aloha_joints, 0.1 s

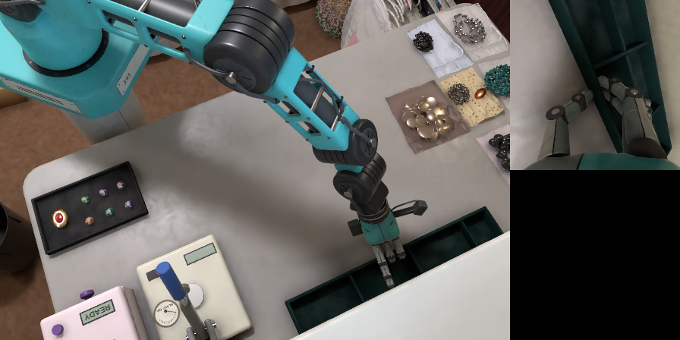R joints 4 81 60 13 3 51, 747 -117 18, 55 -27 -79, 34 -79 51, 7, tips 0 -10 120, 19 9 123, 0 12 124, -19 72 120. Camera 538 -351 865, -12 33 -93, 94 35 0
[0.064, 1.415, 1.053, 0.234, 0.053, 0.897, 0.07, 0.000, -0.010, 0.120, 0.019, 0.009, 0.123, 0.000, 0.012, 0.124, -0.019, 0.072, 0.120]

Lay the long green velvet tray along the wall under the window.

[0.068, 1.367, 1.102, 0.232, 0.051, 0.894, 0.24, 0.000, -0.023, 0.121, 0.019, 0.020, 0.122, 0.000, 0.021, 0.123, -0.019, 0.078, 0.116]
